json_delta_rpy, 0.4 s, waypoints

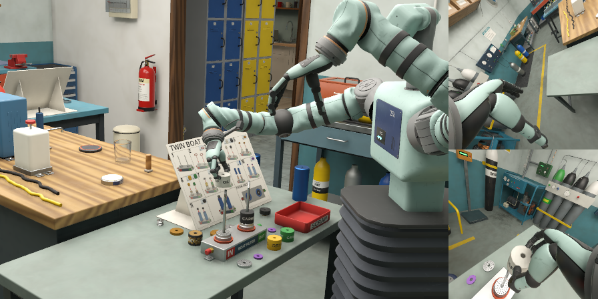R 525 -67 232, -37 20 -91, 48 88 0, 24, tips 13 14 91, 13 65 91, 5 38 53. L 428 385 523, 0 0 -100, -100 0 0, 81, tips 13 10 103, 18 -89 104, 3 -90 105. Base. Camera 670 1437 722, -9 -96 -26, -100 8 4

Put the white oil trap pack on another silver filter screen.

{"right": {"position": {"x": -9.1, "y": 5.6, "z": -10.3}, "rotation": {"roll": 0.1, "pitch": 0.2, "yaw": 0.0}, "grip": 0.11, "thumb": {"thumb_x": -0.2, "thumb_y": 6.0, "thumb_z": -2.0}, "index": {"index_x": 1.0, "index_y": -7.1, "index_z": -2.1}, "middle": {"middle_x": 0.0, "middle_y": 0.0, "middle_z": -0.1}}, "left": {"position": {"x": -0.1, "y": 0.0, "z": 0.0}}}
